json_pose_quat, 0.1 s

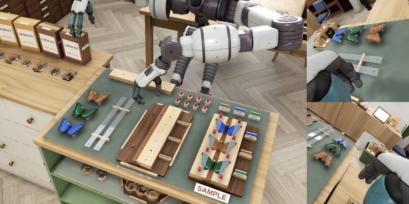R 541 -429 233, 0 0 -100, 100 0 0, 119, tips 21 -14 152, 30 130 154, 6 130 155. L 722 -20 80, -10 9 -99, -70 70 13, 53, tips 21 -21 154, 34 -95 155, 9 -95 154. Base. Camera 1681 392 988, -69 -28 -67, -38 93 0
{"right": {"position": [0.541, -0.429, 0.233], "rotation": [0.000, -0.707, -0.707, 0.000], "gripper": 0.119, "thumb": [0.021, -0.014, 0.152], "index": [0.030, 0.130, 0.154], "middle": [0.006, 0.130, 0.155]}, "left": {"position": [0.722, -0.020, 0.080], "rotation": [0.027, 0.380, -0.923, -0.061], "gripper": 0.053, "thumb": [0.021, -0.021, 0.154], "index": [0.034, -0.095, 0.155], "middle": [0.009, -0.095, 0.154]}, "base": [0.000, 0.000, 0.000]}

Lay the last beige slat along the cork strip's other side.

{"right": {"position": [0.540, -0.428, 0.233]}, "left": {"position": [0.686, -0.046, 0.080], "rotation": [0.033, 0.462, -0.884, -0.058], "thumb": [0.022, -0.020, 0.154], "index": [0.033, -0.095, 0.155]}}
